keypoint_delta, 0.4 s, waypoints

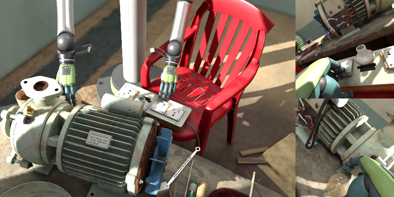R -290 923 871, 2 99 -14, 5 -14 -99, 73, tips 15 4 125, 24 92 126, 6 92 125, -10 40 65, -22 39 59. L 90 1048 1020, -20 95 -22, 8 24 97, 35, tips 15 -22 124, 21 -72 125, 4 -72 125, -12 -73 122, -28 -74 109. Camera 1563, 2 73 68, 100 -2 0

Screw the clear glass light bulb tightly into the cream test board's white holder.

R499526497500500493499502506t500503500i500496500m500496500r500500500l500501501 L502518500501500504500498495t500500500i500501500m500500500r500500500l500500500
